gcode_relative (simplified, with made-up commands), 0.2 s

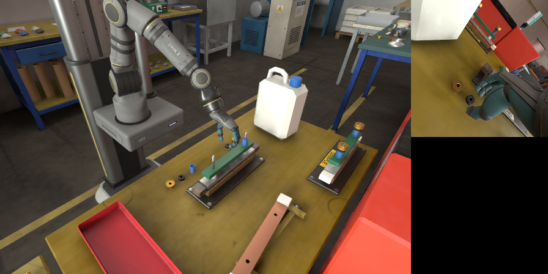R 494 91 24, 0 0 -100, 100 0 0, 33, tips 13 15 104, 20 63 105, 6 60 106. Base. Camera 871 -406 497, -56 58 -59, 72 69 0

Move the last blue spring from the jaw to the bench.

G91 G1 X6.0 Y-2.5 Z40.9 A0.0 B0.0 C0.0 S29.6
M100 (thumb) 0.8 1.5 -0.1
M100 (index) 0.2 -2.7 -0.6
